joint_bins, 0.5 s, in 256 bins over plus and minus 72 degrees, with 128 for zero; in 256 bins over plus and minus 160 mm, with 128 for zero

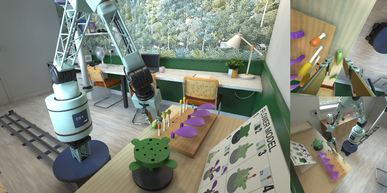R joints 5 43 107 40 45 44, 748 94 42, -8 46 -88, -99 -16 1, 40. Torso joints 31. Camera 1132 -546 493, -53 76 -37, 83 56 -4

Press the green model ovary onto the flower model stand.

128 129 128 129 127 127 58 128
